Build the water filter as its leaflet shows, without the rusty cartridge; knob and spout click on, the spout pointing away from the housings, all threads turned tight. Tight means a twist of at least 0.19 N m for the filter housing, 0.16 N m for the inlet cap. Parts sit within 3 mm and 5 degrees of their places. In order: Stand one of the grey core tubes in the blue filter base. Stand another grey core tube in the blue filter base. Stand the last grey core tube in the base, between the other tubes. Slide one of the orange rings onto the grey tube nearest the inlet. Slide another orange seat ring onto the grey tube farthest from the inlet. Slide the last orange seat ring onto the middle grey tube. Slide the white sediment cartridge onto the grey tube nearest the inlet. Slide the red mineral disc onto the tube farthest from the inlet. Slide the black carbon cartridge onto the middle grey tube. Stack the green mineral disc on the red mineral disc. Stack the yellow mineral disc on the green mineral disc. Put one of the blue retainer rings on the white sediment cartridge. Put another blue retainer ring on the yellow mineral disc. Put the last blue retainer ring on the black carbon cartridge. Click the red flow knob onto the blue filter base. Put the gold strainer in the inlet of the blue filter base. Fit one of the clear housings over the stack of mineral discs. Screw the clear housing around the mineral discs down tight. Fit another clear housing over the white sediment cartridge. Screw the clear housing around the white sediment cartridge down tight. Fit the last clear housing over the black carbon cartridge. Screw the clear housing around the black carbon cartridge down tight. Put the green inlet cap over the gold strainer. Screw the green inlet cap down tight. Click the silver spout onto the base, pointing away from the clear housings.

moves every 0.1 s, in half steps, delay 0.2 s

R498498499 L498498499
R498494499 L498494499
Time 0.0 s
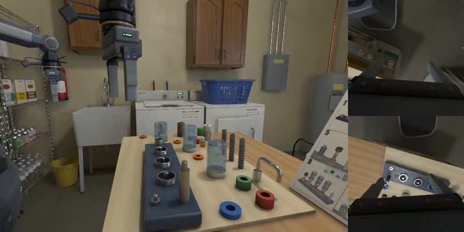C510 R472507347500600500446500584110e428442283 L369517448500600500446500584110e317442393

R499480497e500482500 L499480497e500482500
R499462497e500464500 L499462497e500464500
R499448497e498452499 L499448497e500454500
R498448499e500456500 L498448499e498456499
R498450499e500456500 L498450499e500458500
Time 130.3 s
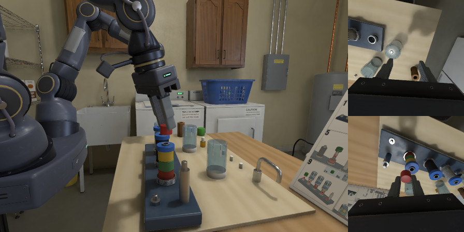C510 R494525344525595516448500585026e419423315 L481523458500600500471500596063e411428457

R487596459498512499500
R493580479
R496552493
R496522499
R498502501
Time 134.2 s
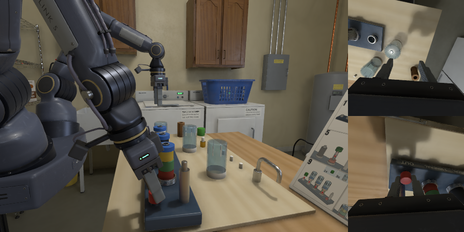C510 R491555334531594515456500590026e441429318 L481523458500600500471500596063e411428457

hold
hold
R498492501500500500540 L496500501500500500469
R498492501500500500540
R498492501500500500540
R498492501500500500540
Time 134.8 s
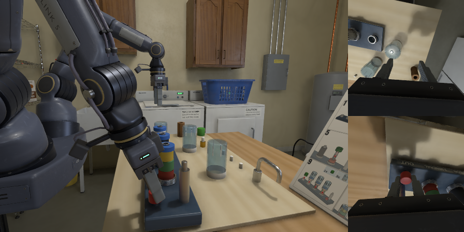C510 R491555334530594515456500590026e441428319 L481523458500600500471500596063e411428457

R498494499500500500540
R496500499500500500535
hold
hold
R498494501 L502498499
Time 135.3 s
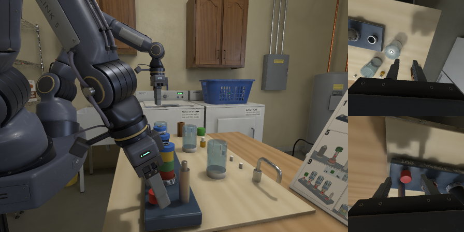C510 R491554334530594515456500590078e440428319 L481523458500600500471500596032e411428457

R498472501 L526502491
R500444500 L552508479
R499414502 L579516471
R497398503502498501500e392486457 L595518465
R504386507499498502500 L609520460
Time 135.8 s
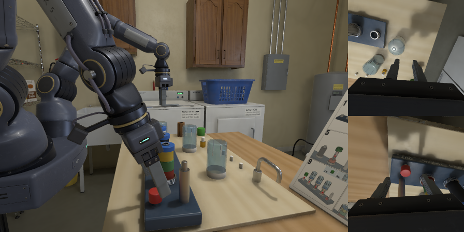C510 R491544334530594515456500590078e429424320 L491524454500600500471500596032e420431455

R513388512497498503500 L612520457
R534404535494492507500 L616530456
R552434559492486512500 L611542461
R567470579491482516500 L594566469
R571498585491480516500 L574588475
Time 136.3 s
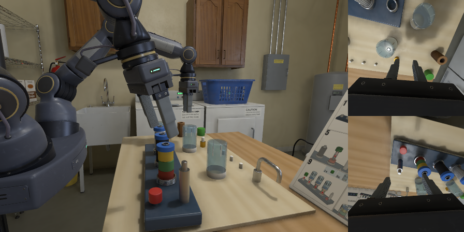C510 R498519341525596514451500587078e418424313 L520531444500600500471500596032e445450446

R570518582490480514500 L542586485
R570524582490480514500 L517572492
R571526580490480514500 L502540501
R569528578490480512500 L498514501
R569532578488482511500
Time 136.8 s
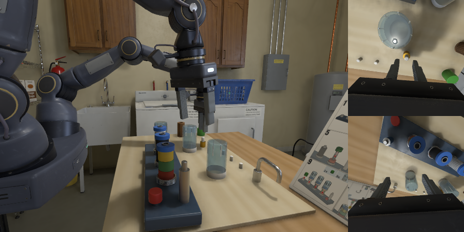C510 R515522360510599508437500578078e439425337 L531550440500600500471500596032e456466443

R565534573489482509500
R546540551492488506500
R525544528497494503500
R510534509499498502500
hold
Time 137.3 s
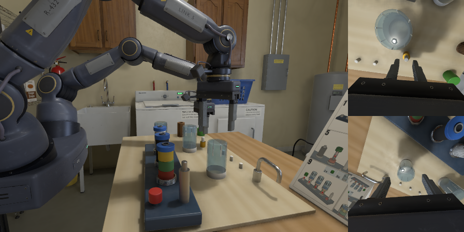C510 R531532377500600500427500568078e460439356 L531551440500600500471500596032e456466443

hold
hold
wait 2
L498500501
hold
hold
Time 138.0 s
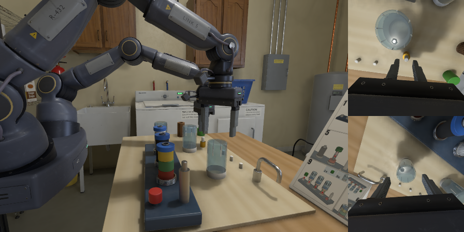C510 R532535378500600500426500568078e463442358 L531551440500600500471500596032e456466443

hold
L498514501
L499532502
L499540504
L498534501
L498520501
hold
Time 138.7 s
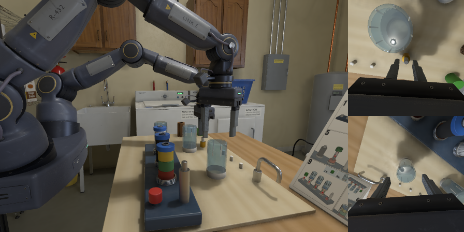C510 R532535378500600500426500568078e463442358 L531557441500600500471500596032e458470443

L498498499
hold
hold
hold
L498498501500500500468
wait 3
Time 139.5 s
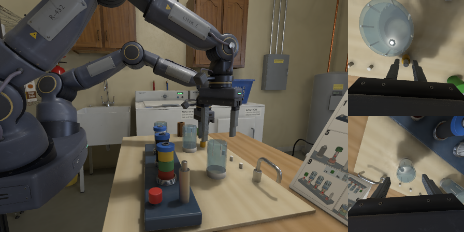C510 R532535378500600500426500568078e463442358 L531559441500600500471500596032e458470443

hold
hold
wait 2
L498484499
L498458499
L498424499
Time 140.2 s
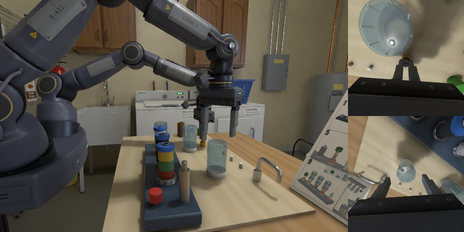C510 R532535378500600500426500568078e463442358 L531559441500600500471500596012e458470443

L496396499
L488384497
L476378491
L451396484499504502500
L421426471499508502500
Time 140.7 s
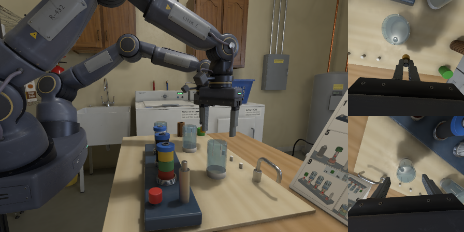C510 R532535378500600500426500568078e463442358 L530536440501600500471500596012e451458443

L400462463500510500500
L388490455500510500500
L385512457499512502500
L385520457499512502500
L393534459500510500500
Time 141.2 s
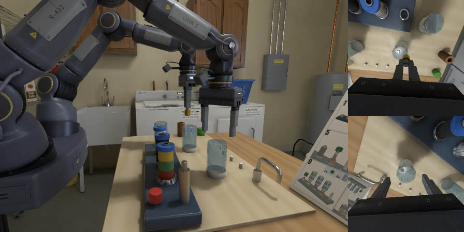C510 R532535378500600500426500568078e463442358 L507524431501600500479500598012e432437443

L407554463500508500500
L432566474499506502500
L465564486
L485546494
L494522498
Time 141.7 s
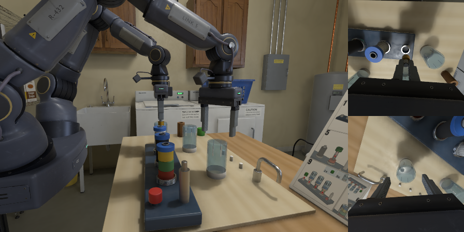C510 R532535378500600500426500568078e463443358 L485536423500600500486500599012e425432443

R496498501
hold
hold
L499510502500502500500
L501520502499502502500
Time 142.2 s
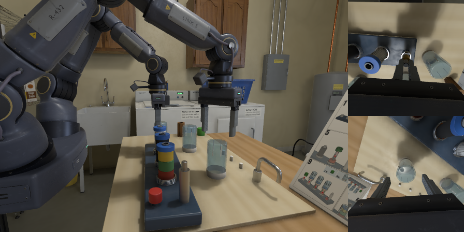C510 R531535378500600500426500568078e463442358 L484541422500600500486500599012e426433442

L501524502
L499520502
L498512499
L498504499
hold
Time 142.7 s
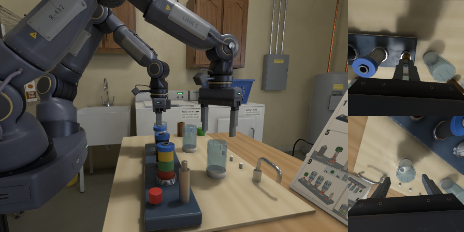C510 R532535378500600500426500568078e463442358 L484546423499600500487500599012e429435442

hold
L498512499
L498524499
L498526501
L498520501
hold
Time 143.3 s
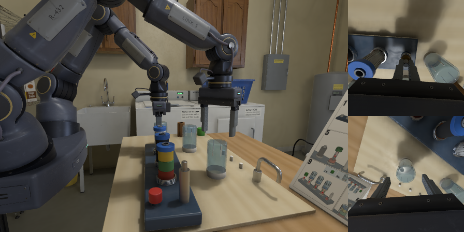C510 R532535378500600500426500568078e463442358 L485549422499600500487500599012e431437441

L498504499
hold
hold
R498526499 L498498499500500500540
R498552499 L498498499500500500540
R496566499 L498500499500500500540
